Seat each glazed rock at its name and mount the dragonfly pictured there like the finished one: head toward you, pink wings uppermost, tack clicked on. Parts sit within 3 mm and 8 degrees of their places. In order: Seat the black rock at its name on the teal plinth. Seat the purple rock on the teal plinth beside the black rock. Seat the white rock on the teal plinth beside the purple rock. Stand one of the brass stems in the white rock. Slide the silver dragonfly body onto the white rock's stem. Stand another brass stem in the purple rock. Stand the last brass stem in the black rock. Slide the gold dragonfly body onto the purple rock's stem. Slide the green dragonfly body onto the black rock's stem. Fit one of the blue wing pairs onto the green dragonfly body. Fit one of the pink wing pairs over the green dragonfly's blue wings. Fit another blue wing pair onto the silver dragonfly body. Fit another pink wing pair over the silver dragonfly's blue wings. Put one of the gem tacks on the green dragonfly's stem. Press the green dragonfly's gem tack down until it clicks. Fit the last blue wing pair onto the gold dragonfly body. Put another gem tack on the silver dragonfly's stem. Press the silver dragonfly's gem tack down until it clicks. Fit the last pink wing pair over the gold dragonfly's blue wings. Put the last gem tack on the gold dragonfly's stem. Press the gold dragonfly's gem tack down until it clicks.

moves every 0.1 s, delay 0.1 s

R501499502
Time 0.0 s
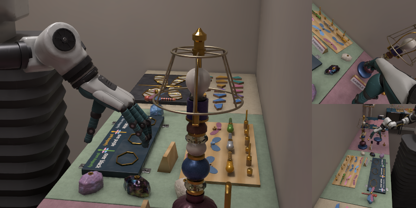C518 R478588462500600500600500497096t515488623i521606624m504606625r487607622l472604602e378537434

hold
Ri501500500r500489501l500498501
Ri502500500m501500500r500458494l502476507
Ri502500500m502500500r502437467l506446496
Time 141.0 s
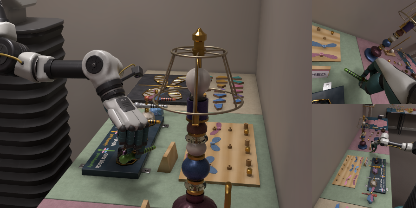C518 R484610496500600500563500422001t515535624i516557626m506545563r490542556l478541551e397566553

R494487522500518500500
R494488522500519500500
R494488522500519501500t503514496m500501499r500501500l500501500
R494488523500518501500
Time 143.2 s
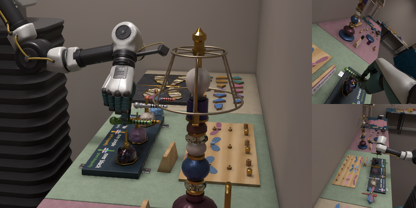C518 R478602524499600499484499401002t516534625i516557626m506546563r490543556l478542551e408569577

R499506501
R499504501
R499504501
hold
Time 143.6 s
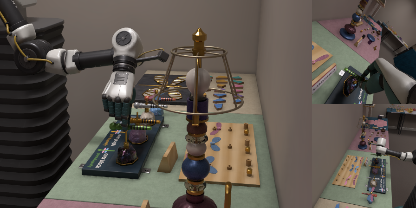C518 R478605524499600499485499401002t516534625i516557626m506546563r490543556l478542551e407569578

hold
hold
R500504501
R499510501
R499514501
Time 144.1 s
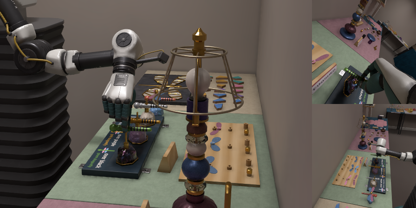C518 R478606524499600499485499401002t516534625i516557626m506546563r490543556l478542551e407569578

R499514501
R500510501
R499506502t501511497i502488496
R499502501t500504499i500496499
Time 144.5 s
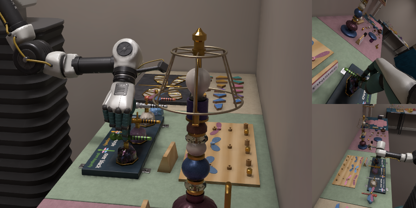C518 R478612524499600499485499401002t516534625i516557626m506546563r490543556l478542551e406570578

R499500501t500499500i500501500
Rt500497500i500503500
Rt500495500i499505500
Rt500494499i499507499m500498504r500499502l501498503
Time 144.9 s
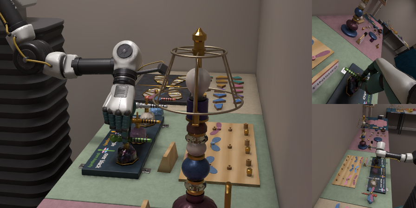C518 R478613524499600499485499401006t515532625i516559626m506546563r490543556l478542551e406570578

Rt500497500i499505500m500497505r500498506l500499503
Rt499500500i500502500m500499505r500499504l500499504
Rt500501500m500500503l500499502
Rt500501500m500500502r500500502l501498504
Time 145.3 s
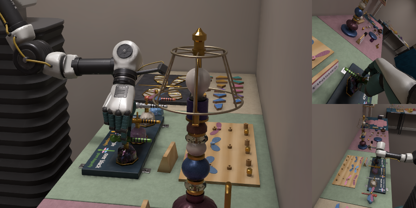C518 R478613524499600499485499401011t515528625i515565626m507543568r490541561l478541555e406570578

Rm500500502
Rm500500502r500500502l501499503
Rm500500502r500500502
Rm500500502r500500502l500500501
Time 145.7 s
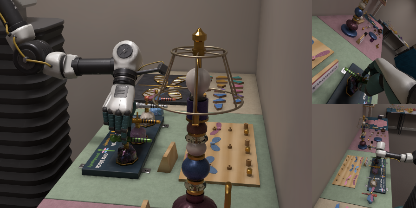C518 R478613524499600499485499401010t515529624i515565626m507543570r490541563l479539559e406570578

R499494501m500500502r500500502l500500501
R499487501m500500502
R500480501m500500502r500499501
R500476501m500500502
R499479501
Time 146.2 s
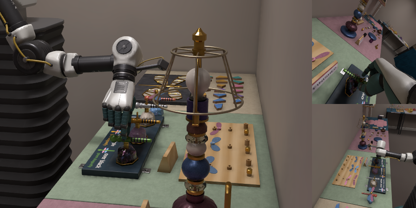C518 R478608524499600499485499401010t515529624i515565626m507543573r490540566l479539560e407569578

R499488501
hold
hold
hold
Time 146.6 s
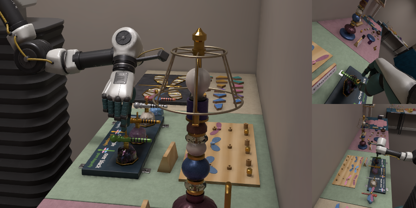C518 R478604524499600499485499401010t515529624i515565626m507543574r490540566l479539560e407569578

Rt500496501i499506501
Rt500484502i499519502
Rt500470501i500532500
Rt500465498i501533497
Rt500474496i501522496
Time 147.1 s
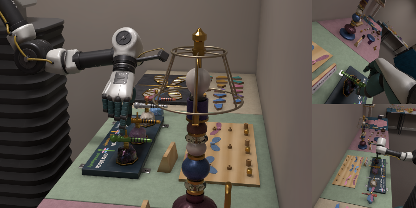C518 R478604524499600499485499401053t515501626i515596627m507543574r490540566l479539560e407569578

hold
hold
hold
hold
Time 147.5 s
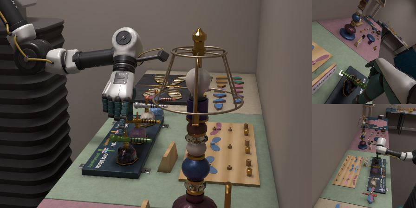C518 R478604524499600499485499401071t515488623i515605624m507543574r490540566l479539560e407569578

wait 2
R499497501
R499493501
R499489501
R500486501
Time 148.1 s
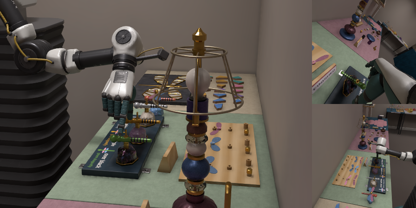C518 R477602524499600499485499401071t515488623i515605624m507543574r490540566l479539560e407569577

R500486501
R499490501
hold
hold
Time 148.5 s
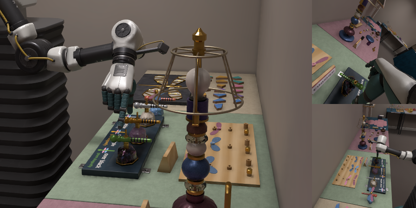C518 R477599524499600499485499401071t515488623i515605624m507543574r490540566l479539560e408569577

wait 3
B499499502
B497496505
B495493510
B493490515
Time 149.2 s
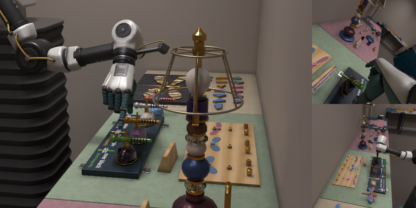C518 R478599525499600499486499401071t515488623i515605624m507543574r490540566l479539560e407569576

B490486520
B488482525
B486479530
B484477534
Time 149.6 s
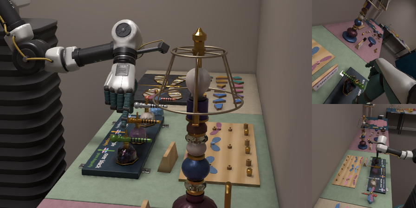C518 R479599526499600499492499400071t515488623i515605624m507543574r490540566l479539560e405569572

B482474537
B481471541
B479469544
B478467547
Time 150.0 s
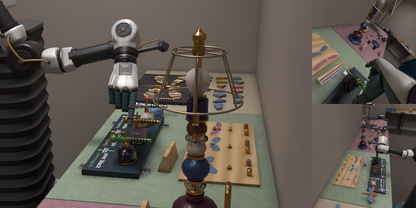C518 R482599528499600499504499400071t515488623i515605624m507543574r490540566l479539560e403569566

B477465550
B475463553
B474462554
R499498501 B474461555
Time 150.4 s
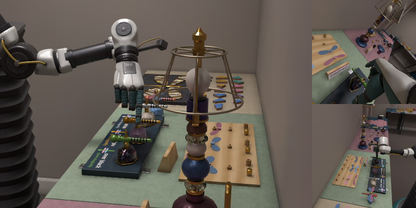C518 R484599532499600499518499402071t515488623i515605624m507543574r490540566l479539560e401569559

B474460557
B474459558
B473458559
B473458559
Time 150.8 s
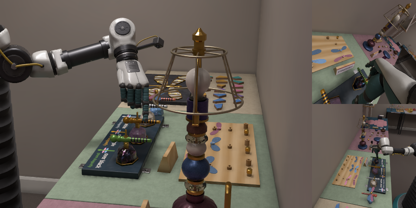C518 R487599537500600499537499407071t515488623i515605624m507543574r490540566l479539560e400569546

B474460557
B474460557
B474461555
B475462553
